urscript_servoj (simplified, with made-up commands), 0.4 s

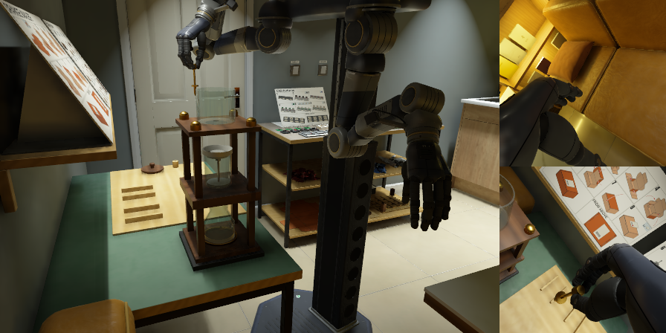R joints 60 88 -53 125 80 -98 48, 396 -192 501, 0 -1 -100, 98 20 -1, 7, tips 15 34 124, 24 57 125, 6 56 126, -11 43 56, -22 42 51. L joints 83 -6 -7 123 17 -84 -27, 223 480 237, 0 0 -100, -70 -72 0, 96, tips 15 12 123, 21 -106 124, 4 -106 125, -13 -107 122, -28 -104 102. Torso joints 765. Base. Camera 853 857 547, -51 -80 -32, -85 53 0
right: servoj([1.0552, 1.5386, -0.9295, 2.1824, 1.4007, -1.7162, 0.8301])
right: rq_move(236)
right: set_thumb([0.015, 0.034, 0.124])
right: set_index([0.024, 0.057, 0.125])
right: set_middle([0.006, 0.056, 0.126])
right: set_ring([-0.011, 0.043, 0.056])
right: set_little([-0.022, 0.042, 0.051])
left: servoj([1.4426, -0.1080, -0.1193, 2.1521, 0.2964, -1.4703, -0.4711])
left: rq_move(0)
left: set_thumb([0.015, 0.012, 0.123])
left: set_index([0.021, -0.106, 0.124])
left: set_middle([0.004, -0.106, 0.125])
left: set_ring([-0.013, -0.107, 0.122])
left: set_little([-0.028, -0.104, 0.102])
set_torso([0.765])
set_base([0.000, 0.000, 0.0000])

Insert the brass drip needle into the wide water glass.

right: servoj([0.7493, 1.7778, -0.9437, 2.0074, 1.4631, -1.7171, 1.0100])
right: rq_move(255)
right: set_thumb([0.016, 0.047, 0.120])
right: set_index([0.023, 0.051, 0.123])
right: set_middle([0.006, 0.050, 0.123])
right: set_little([-0.021, 0.041, 0.052])
left: servoj([1.4376, -0.1062, -0.1129, 2.1533, 0.2980, -1.4734, -0.4706])
set_base([0.000, 0.000, 0.0003])
